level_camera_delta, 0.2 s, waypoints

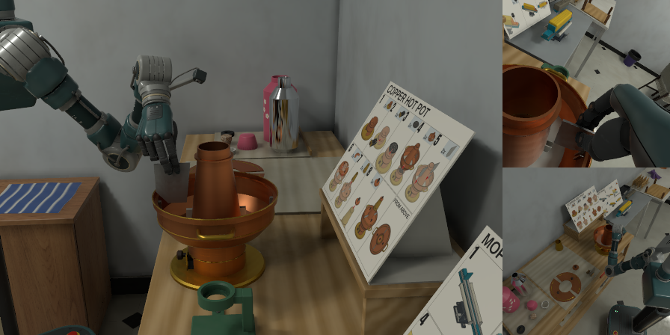R -172 379 1050, 17 99 -4, -1 -4 -100, 0, tips 15 39 124, 23 52 125, 7 53 125, -11 43 56, -22 42 51. Base. Camera 623, 0 34 94, 100 1 0

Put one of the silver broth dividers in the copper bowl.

R502506500500501500500t501514494i498492497m498493497r500500500l500500500 B500500500
